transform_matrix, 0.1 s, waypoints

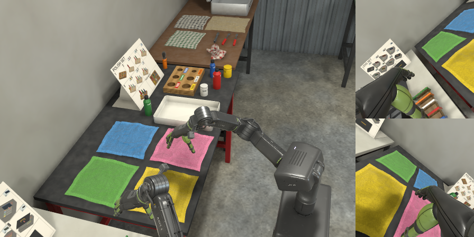R 557 -206 162, 0 0 -100, 100 0 0, 96, tips 15 -12 123, 21 106 124, 4 106 125, -13 107 122, -28 104 102. L 564 205 218, 0 0 -100, -100 0 0, 96, tips 15 12 123, 21 -106 124, 4 -106 125, -13 -107 122, -28 -104 102. Base. Camera 101 821 1206, 32 -72 -61, -93 -36 -6
right matrix: 0.000 1.000 -0.001 0.557 1.000 0.000 0.000 -0.206 0.000 -0.001 -1.000 0.162; gripper: 0.096; thumb: 0.015 -0.012 0.123; index: 0.021 0.106 0.124; middle: 0.004 0.106 0.125; ring: -0.013 0.107 0.122; little: -0.028 0.104 0.102
left matrix: 0.001 -1.000 -0.001 0.564 -1.000 -0.001 -0.001 0.205 0.001 0.001 -1.000 0.218; gripper: 0.096; thumb: 0.015 0.012 0.123; index: 0.021 -0.106 0.124; middle: 0.004 -0.106 0.125; ring: -0.013 -0.107 0.122; little: -0.028 -0.104 0.102
base: 0.000 0.000 0.000

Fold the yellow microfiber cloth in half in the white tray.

right matrix: 0.000 1.000 -0.001 0.558 1.000 0.000 0.000 -0.205 0.000 -0.001 -1.000 0.160; gripper: 0.089; thumb: 0.015 0.000 0.124; index: 0.021 0.094 0.125; middle: 0.004 0.094 0.125; ring: -0.013 0.095 0.122; little: -0.028 0.095 0.107
left matrix: 0.001 -1.000 -0.001 0.564 -1.000 -0.001 -0.001 0.201 0.001 0.001 -1.000 0.214; gripper: 0.090; thumb: 0.015 0.001 0.124; index: 0.021 -0.094 0.125; middle: 0.004 -0.094 0.125; ring: -0.013 -0.095 0.122; little: -0.028 -0.095 0.107
